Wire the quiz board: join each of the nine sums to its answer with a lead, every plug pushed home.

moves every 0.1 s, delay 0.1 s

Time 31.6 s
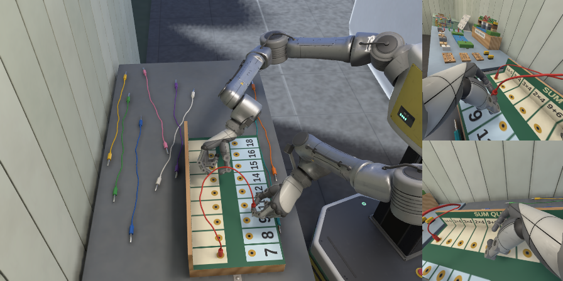C545 R504738449501570429400500498011t517531622i518570623m507547580r489544571e562694566 L530738415426566515520500598001t518460622i519436624m507451567r489453560e607662370

R501499506501499500500 L495503499500500501500t499496498r500501502
R501499503 L497501500t499495499m500501502
R501499501 Lt499495499
L501499499t499495499
Lt499495498
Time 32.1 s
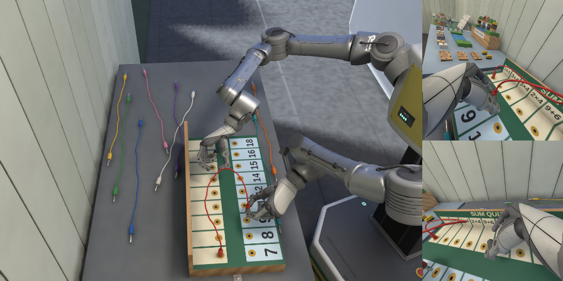C545 R503738451502571429400500497011t517531622i518570623m507547580r489544571e563693567 L528740416425565515520500598000t518461622i519436624m507452570r489454562e606663371

Lt499495498
Lt499495498
Lt499496498
Lt499496498
Lt499496499
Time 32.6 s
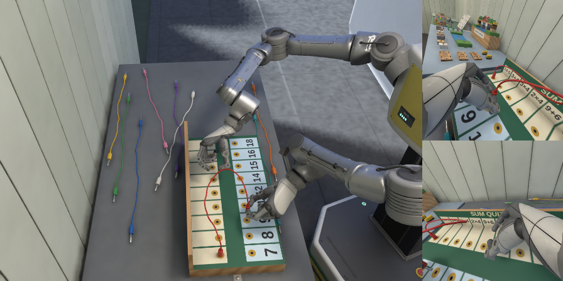C545 R503738451502571429400500497011t517531622i518570623m507547580r489544571e563693567 L528740415425565515520500598000t518461622i519436624m507452570r489454562e606663371

Lt499495499
Lt499495499
R502499498 L502499498t499495498
R503499498 Lt499495498
Lt499495498
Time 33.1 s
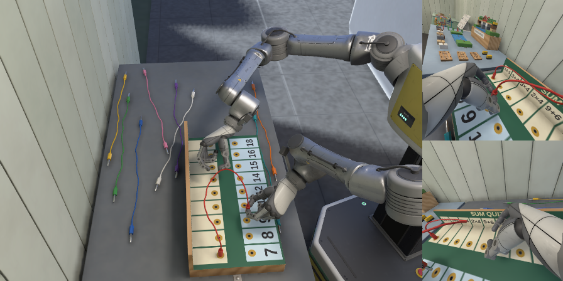C545 R503738451502571429400500497011t517531622i518570623m507547580r489544571e562693567 L528740415425565515520500598000t518460622i519436624m507452570r489454562e606663370

Lt499496499
Lt499496499
R501499499 Lt499495498
L502501499501500501500t499495498
L502504500502500501500t499494498m500499499
